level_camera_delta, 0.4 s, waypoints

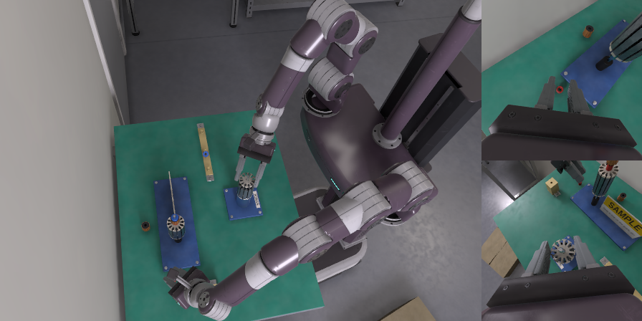R 101 1049 546, -21 77 -60, -94 0 33, 47. L -98 1183 297, -52 72 46, 65 -1 76, 27. Base. Camera 1225, 7 86 50, 100 -8 0

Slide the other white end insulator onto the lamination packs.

R500519501500500500490 L496519502500499500500 B500500500
